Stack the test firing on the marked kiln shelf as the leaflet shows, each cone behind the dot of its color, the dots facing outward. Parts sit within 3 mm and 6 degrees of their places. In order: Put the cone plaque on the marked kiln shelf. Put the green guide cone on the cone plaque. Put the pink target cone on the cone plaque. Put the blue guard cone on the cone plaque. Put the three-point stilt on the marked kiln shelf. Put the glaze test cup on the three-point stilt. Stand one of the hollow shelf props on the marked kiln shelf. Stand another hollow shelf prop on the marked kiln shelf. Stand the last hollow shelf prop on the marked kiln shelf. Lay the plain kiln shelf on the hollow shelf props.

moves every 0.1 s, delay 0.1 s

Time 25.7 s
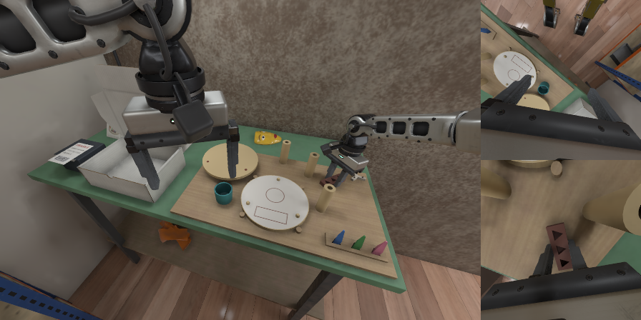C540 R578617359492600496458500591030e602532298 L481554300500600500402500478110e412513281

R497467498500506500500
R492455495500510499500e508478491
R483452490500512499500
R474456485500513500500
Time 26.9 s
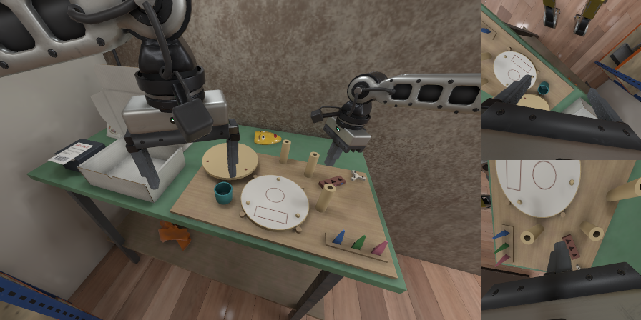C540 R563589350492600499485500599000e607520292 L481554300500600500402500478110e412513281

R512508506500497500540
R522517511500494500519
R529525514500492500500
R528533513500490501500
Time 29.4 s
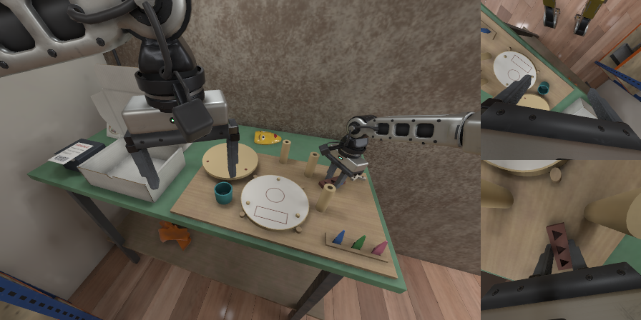C540 R577617357492600497465500594030e603532297 L481554300500600500402500478110e412513281

R500499500
R500492500e500493499
R500482499500502500500
R497467498500505500500
R493457496500508500500
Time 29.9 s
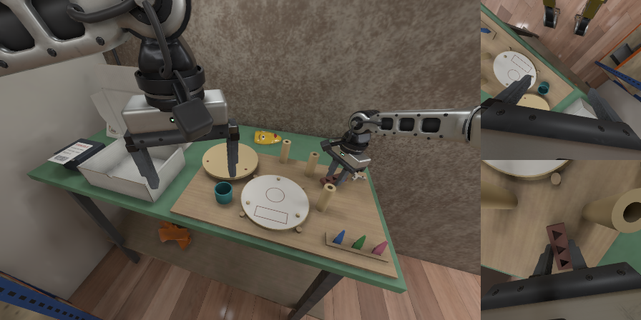C540 R577610357492600497469500595030e605528295 L481553300500600500402500478110e412513281

R484453492500511500500
R476456486499512500500
R467464481499512500500
R461473477500511500500e500486497
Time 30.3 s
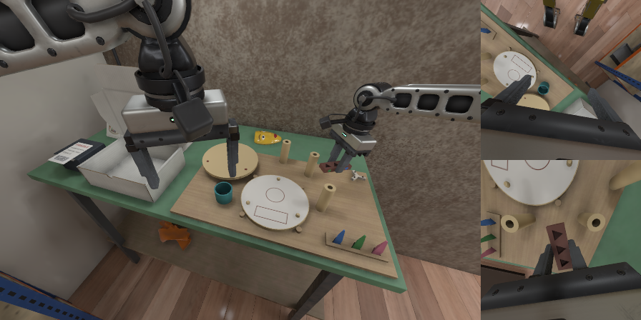C540 R567591351492600499485500599030e608522291 L481553300500600500402500478110e412513281

R456483475500511500500e496486501
R454490474499510500500
R453497473499509500500
R453501473500508500500
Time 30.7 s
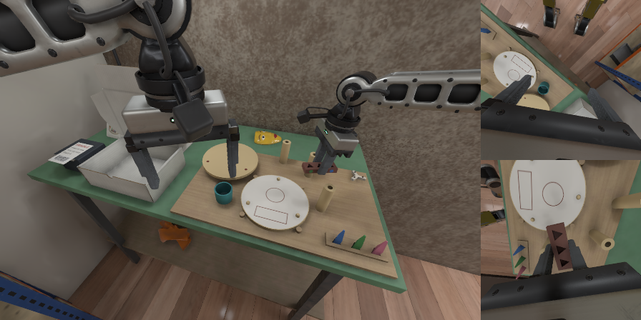C540 R548587340492600500500500600030e605517293 L481554300500600500402500478110e412513281

R454506472500509501500
R454512473500510501500
R458521476500511500500e474496520
R463529479500512500500e471500521
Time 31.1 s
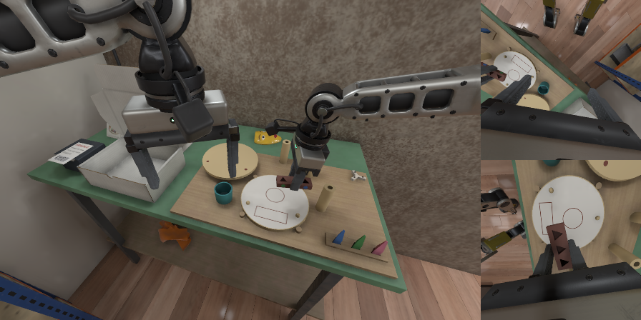C540 R529592329492600502514499599030e596515300 L481554300500600500402500478110e412513281

R474536485500512501500e476509518
R485538491500510501500e483514514
R494531496500507501500e489513509
R498521499
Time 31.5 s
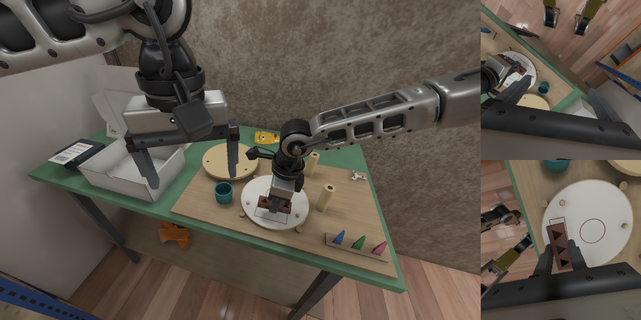C540 R521607324492600502528500596030e588520307 L481554300500600500402500478110e412513281

R500510500
hold
hold
hold
hold
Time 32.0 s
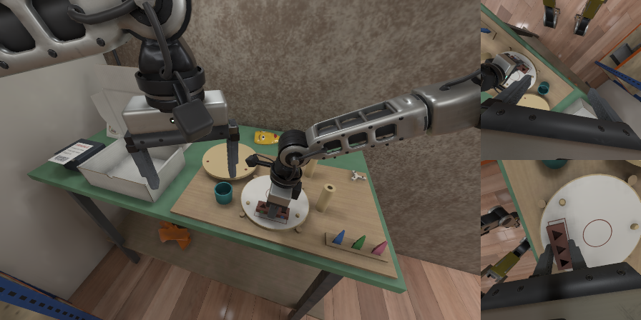C540 R521609324492600503529500596030e587521307 L481554300500600500402500478110e412513281

R499505501
R498511501
R499512500
R500508500e500509501
R500504500e502510500
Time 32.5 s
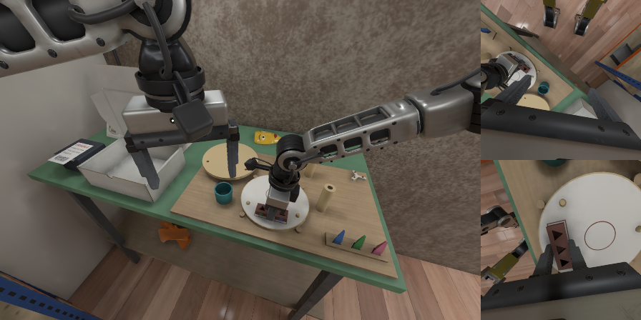C540 R521613324492600503528500596030e586524308 L481554300500600500402500478110e412513281

R500502500e504508499
hold
hold
hold
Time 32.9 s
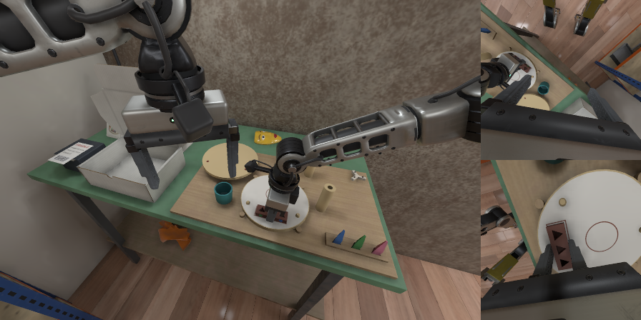C540 R521614324492600503529500596030e587526308 L481554300500600500402500478110e412513281

R500500501500500500514
hold
hold
hold
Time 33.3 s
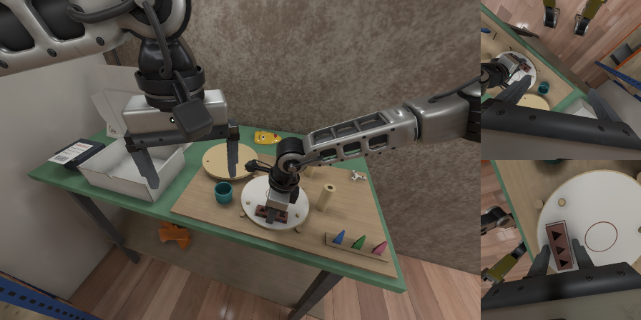C540 R521614324492600503529500596044e587526308 L481554300500600500402500478110e412513281

R500496499
R500488499
R507479497
R521472491499500498500
R535473485499500497500
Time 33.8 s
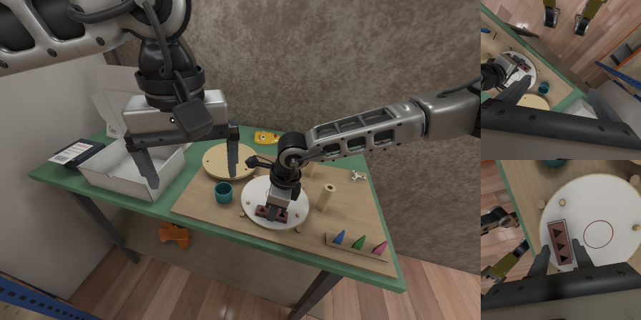C540 R522609324492600503529500596044e590524306 L481554300500600500402500478110e413513281

R544479482499500498500
R548486479499500498500
R550489479499500498500e543513455
R551491479499500498500
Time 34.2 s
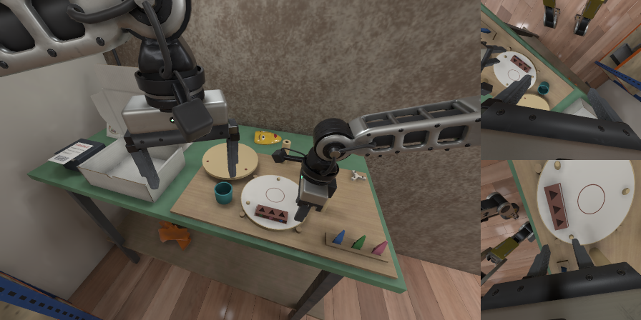C540 R539600317495600502529500596044e606522293 L481554300500600500402500478110e412513281

R552492478499500498500
R551495478499500498500
R549497479499500497500
R539503483499500497500
